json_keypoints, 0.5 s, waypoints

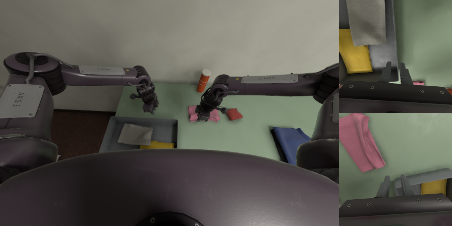R 421 -181 211, 2 7 -100, -98 20 0, 26. L 468 102 211, -1 -6 -100, 97 -22 0, 20. Base. Head 0 62. Camera 122 0 842, 47 0 -89, 0 -100 0
{"right": {"points": [419.4, -190.1, 331.0, 443.8, -186.0, 211.3, 398.7, -176.8, 211.3]}, "left": {"points": [469.7, 109.6, 330.4, 488.0, 97.3, 210.7, 448.7, 106.3, 210.6]}, "base": [0.0, 0.0, 0.000], "head": [0.001, 1.082]}

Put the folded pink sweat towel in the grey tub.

{"right": {"points": [419.4, -190.8, 330.9, 443.7, -186.7, 211.2, 398.6, -177.5, 211.2]}, "left": {"points": [469.6, 108.8, 330.5, 488.0, 96.6, 210.8, 448.6, 105.6, 210.7]}, "base": [21.2, -132.6, -0.034]}
